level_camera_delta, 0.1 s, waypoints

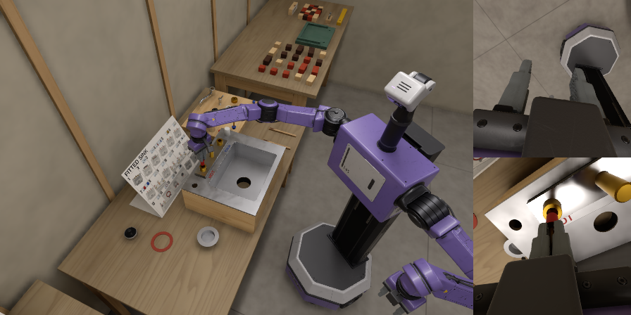R -156 1050 907, 0 100 0, 69 0 73, 7. L 466 996 282, 0 100 0, -45 0 89, 51. Base. Camera 1323, 0 76 65, 100 0 0

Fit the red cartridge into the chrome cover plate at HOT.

R500502500500500500493 L500500500500500500500 B501500500
